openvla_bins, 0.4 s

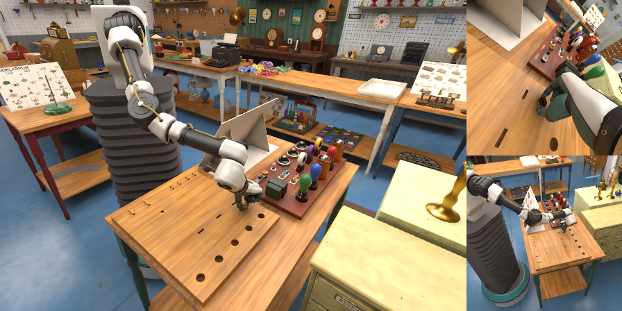R 39 175 840, -1 85 52, 62 -40 67, 8, tips 15 30 124, 15 64 126, 6 43 73, -10 40 65, -21 39 59. Base. Camera 597, 1 -86 -51

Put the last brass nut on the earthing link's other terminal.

127 123 124 127 126 127 0 128 129 127 128 126 127 128 128 126 128 128 126 128 129 127 128 128 128
